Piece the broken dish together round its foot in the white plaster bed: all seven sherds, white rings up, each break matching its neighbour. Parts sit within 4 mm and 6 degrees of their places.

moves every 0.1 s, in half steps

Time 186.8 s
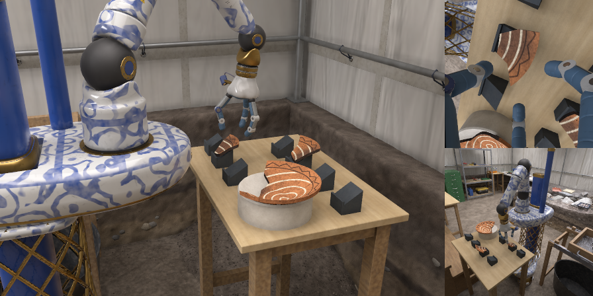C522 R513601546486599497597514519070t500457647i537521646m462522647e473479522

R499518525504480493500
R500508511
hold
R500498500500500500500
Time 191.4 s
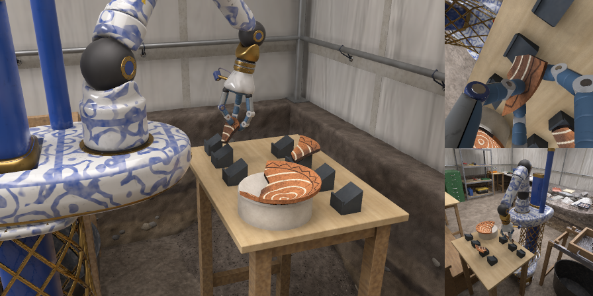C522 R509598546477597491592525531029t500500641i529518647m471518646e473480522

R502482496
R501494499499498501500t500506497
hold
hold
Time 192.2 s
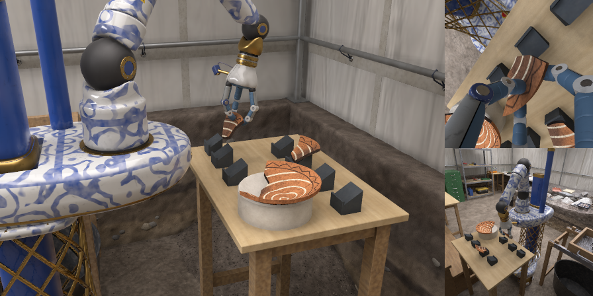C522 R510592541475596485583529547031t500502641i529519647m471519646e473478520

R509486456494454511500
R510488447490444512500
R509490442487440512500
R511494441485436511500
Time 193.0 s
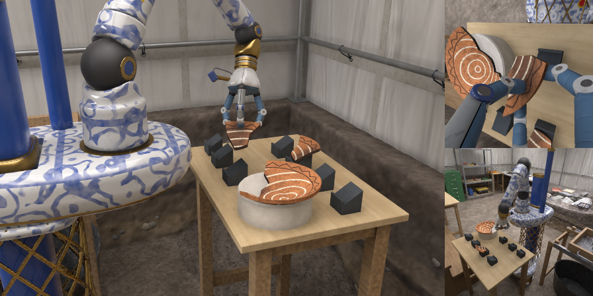C522 R515590515493585448511552584031t500502641i529519647m471519646e472477519

R508506438482434501500
R506512437482434498500
R508524438482434495500
R508536441483436494500
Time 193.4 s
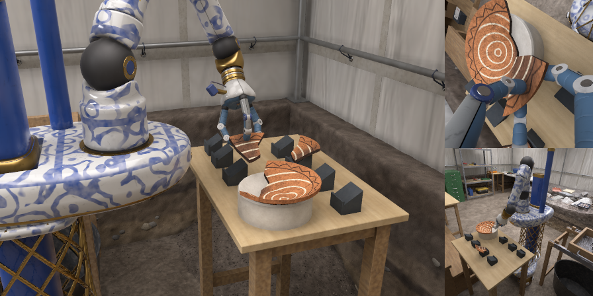C522 R517594501523577441472564572031t500502641i529519647m471519646e467475519

R504546455487450495500
R500548470492468497500
R499538482494482497500
R499522490497490497500
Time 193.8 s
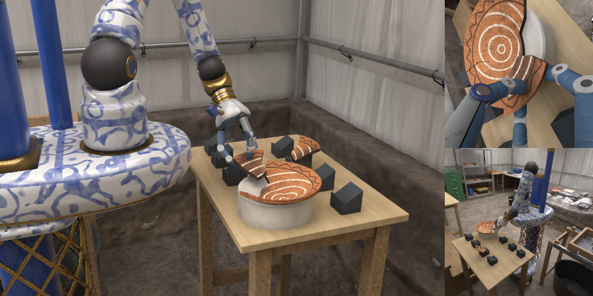C522 R518603495538573443459568560031t500502641i529519647m471519646e464481529

R499510496
hold
hold
hold
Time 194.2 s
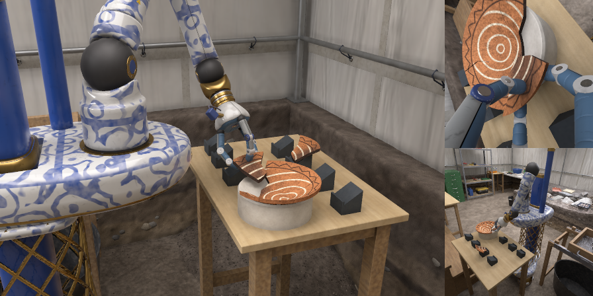C522 R518604495539573443459569560031t500502641i529519647m471519646e463483531

R501508501501502501500
R504516504503504503500
R507520502
R507518499
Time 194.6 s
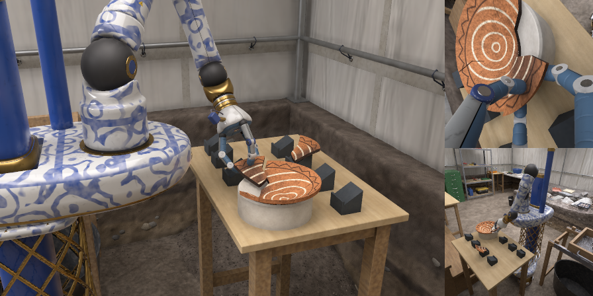C522 R519607495537574443459567561031t500502641i529519647m471519646e465485532

R504514499
R504510499
R506508497
R506506497
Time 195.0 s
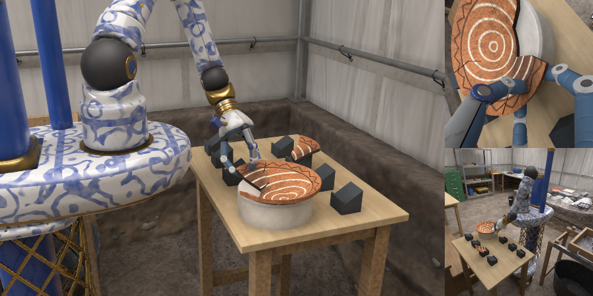C522 R520610495537574443459567561031t500502641i529519647m471519646e466488534

hold
R501500499
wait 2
Rt500490506i506504500m494504500
Rt500490505
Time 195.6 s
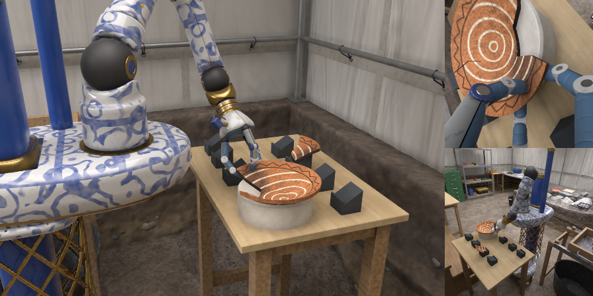C522 R521610495537574444459567561032t500501642i530519647m471519646e467488534

Rt500493502i507504500m493504500
Rt500494501i506502500m494502500
R500500500t500494501i503500500m496500500
Rt500494501m498499500
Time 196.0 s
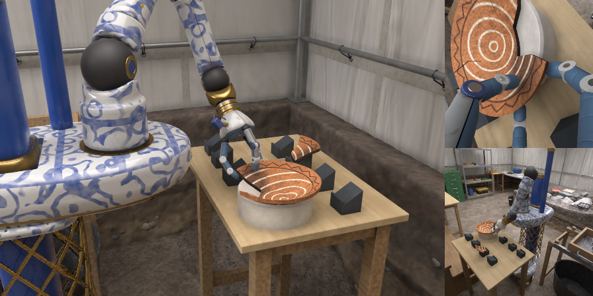C522 R521610494537574443459567561047t500492645i537523647m464523646e467488534

Rt500494500
Rt500494500
Rt500495499
Rt500495499
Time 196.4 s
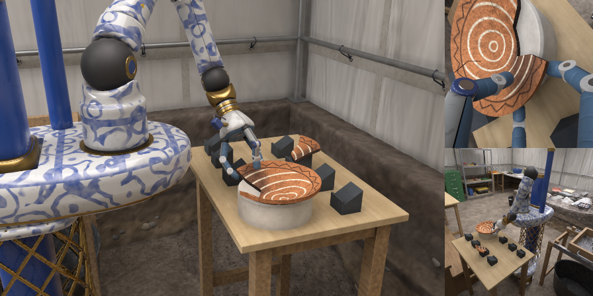C522 R521610495537574443459567561053t500483646i537522647m462522646e467488534

Rt500494499
Rt500492500
R499500501t500484501i494496499m507496500
R496500507t500481501i498498499m502499500
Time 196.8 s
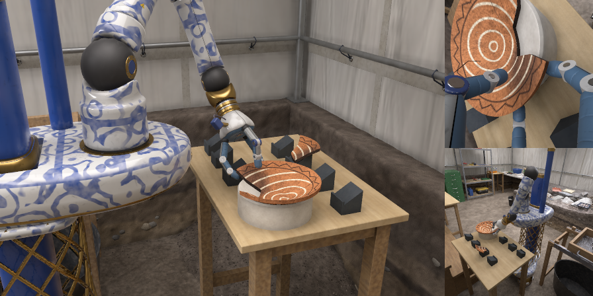C522 R521610495537574443459567561058t500474645i536522647m463522646e467488534

R491500514t500483501i501500499m499500500
R485494522
R482482525e483480488
R488458522501504501500e486462467
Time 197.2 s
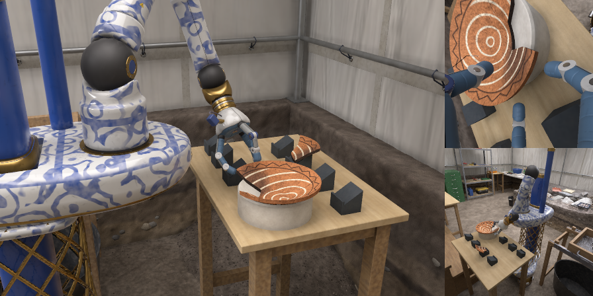C522 R518608499537574444459567561069t500457646i537522646m463521646e464486533

R501440521504510502500
R530440529510532505500
R557450543517556509500
R572468551521570508500
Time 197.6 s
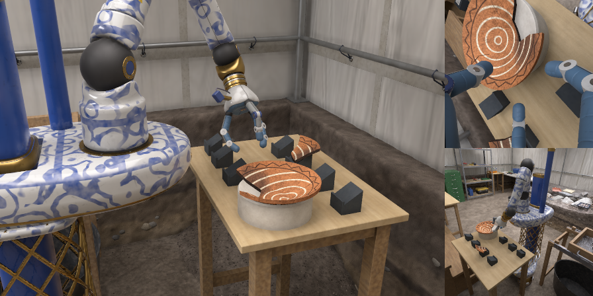C522 R521597505525578443469563571070t500457646i537522646m463521646e470478521

R576484549524572505500
R576494549525572501500
R576498547526572498500
R575500548524572494500
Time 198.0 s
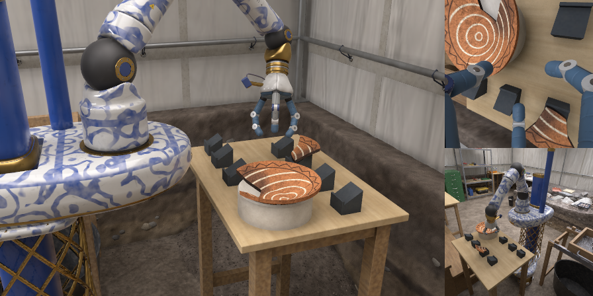C522 R538594517491589455517546587070t500457646i537522646m463521646e487486519

R573502546523572489500
R573504546523572487500
R573508546522572485500
R572516548518572481500
